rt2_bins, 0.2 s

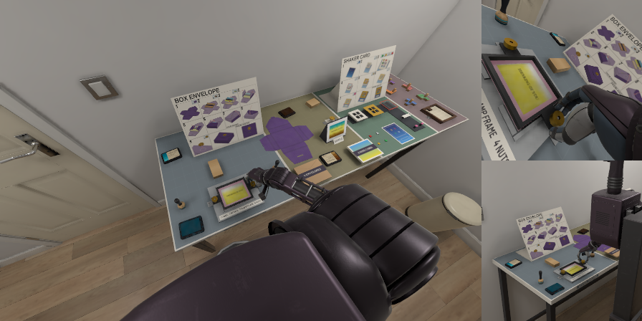R 353 -233 39, 0 0 -100, 96 27 0, 28, tips 12 20 104, 21 62 106, 5 60 105, -8 36 48, -19 35 43. Base. Head -29 57. Camera 111 -36 712, 47 -26 -84, -48 -88 0

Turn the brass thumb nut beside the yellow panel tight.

0 128 128 128 128 128 128 151 128 128 128 128 127 128 128 127 128 128 127 131 128 127 130 128 128 128 128 128
